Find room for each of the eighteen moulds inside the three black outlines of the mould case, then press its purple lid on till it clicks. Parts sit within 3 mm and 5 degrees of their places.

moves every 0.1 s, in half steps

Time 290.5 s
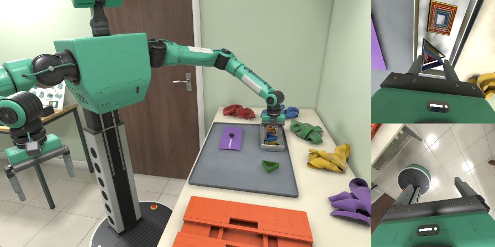C523 R403592374500600500432500427110e309537380 L605650528500600500596500472055e549549588

L497518501
L499522502
L499520502
L497516501
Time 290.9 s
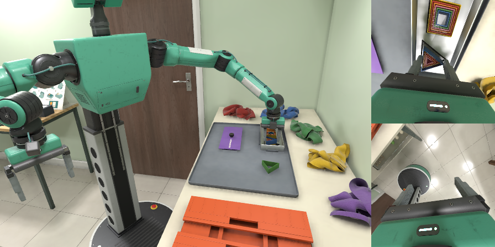C523 R403592374500600500432500427110e309537380 L605654529500600500596500472055e549551586

L497510501
hold
L499500502
hold
hold
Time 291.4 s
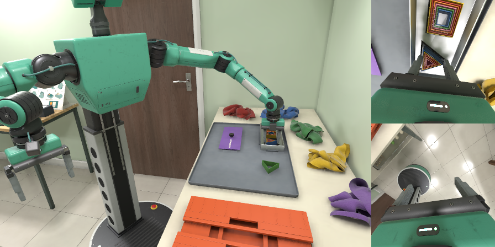C523 R403592374500600500432500427110e309537380 L605656529500600500596500472055e549552586

L498498499500500500511
hold
hold
L499498502
L499494502
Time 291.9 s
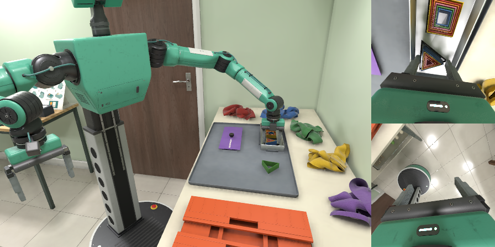C523 R403592374500600500432500427110e309537380 L605656528500600500596500472066e549552586

L497478501
L496458498500498500500
L491454479500494500500
L483462452500490500512
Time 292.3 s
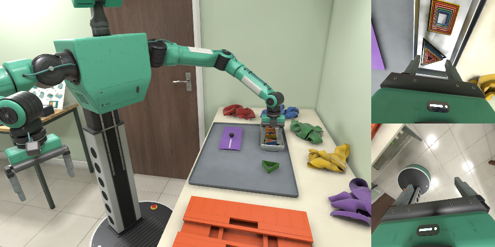C523 R403592374500600500432500427110e309537380 L605650527500600500596500474066e549550588

L475478425500488500500e514498465
L470492409500486500500
L467496401500484500500
L467498401500484500500
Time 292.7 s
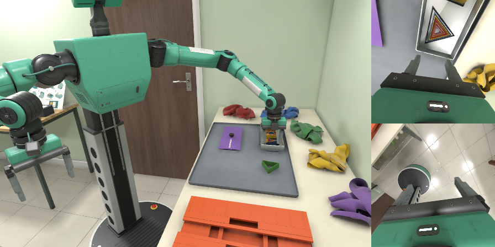C523 R403592374500600500432500427110e310537380 L599647509500600500599500483066e552551579

L466496402500484500500
L468498403500484500500
L470500409500484500500e511514429
L471504414500484500500e509508432
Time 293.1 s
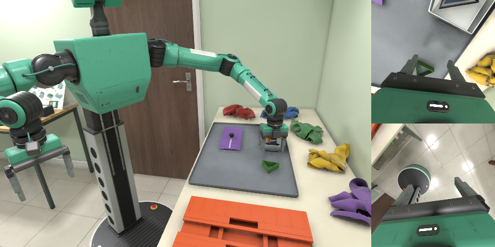C523 R403592374500600500432500427110e309537380 L593647489500600500600500495078e555554565

L474508429500484500500
L482510445500486500500
L488512464498488499500
L489510478498490499500
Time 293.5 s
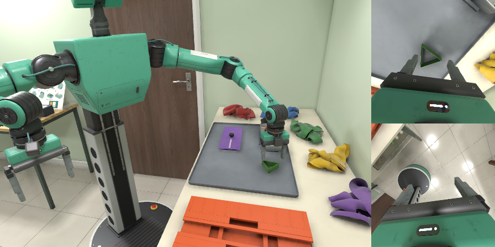C523 R403592374501600500432500427110e309537380 L589650476500600500600500506078e555557555

L494506490
L499500497500498500500
hold
hold
